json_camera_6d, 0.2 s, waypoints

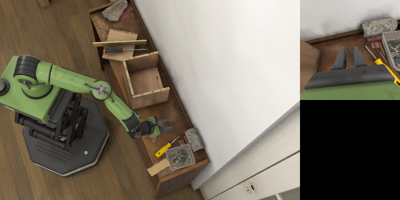R 90 125 1848, 73 -5 68, 36 88 -31, 27. Camera 1834, 3 -35 -94
{"arm": {"position": [0.090, 0.125, 1.848], "rotation": [0.579, -0.473, -0.664, 0.357, 0.879, -0.315], "gripper": 0.027}}

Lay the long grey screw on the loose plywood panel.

{"arm": {"position": [0.093, 0.130, 1.865], "rotation": [0.582, -0.471, -0.663, 0.352, 0.881, -0.317], "gripper": 0.027}}
